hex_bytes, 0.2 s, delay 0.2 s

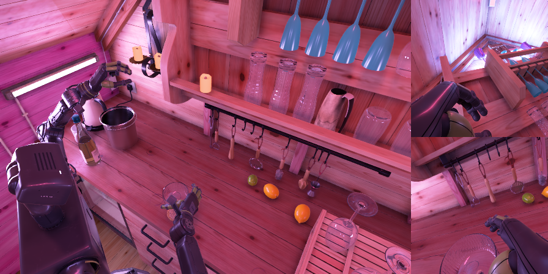R -110 850 615, -56 52 64, 75 0 66, 96, tips 17 -28 114, 21 123 113, 5 122 115, -13 123 111, -28 116 93. L -288 448 857, 94 17 28, -17 99 -4, 20, tips 14 -29 125, 24 -64 125, 6 -64 126, -10 -40 66, -22 -39 59. Camera 1001, 0 66 75, 100 0 0

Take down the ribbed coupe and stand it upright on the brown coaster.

7FD7FA7AD8008008000008008008008008008008008008008008008007FC80A7ED800800800800800800C8A800800800800800800800800800800800800800800800
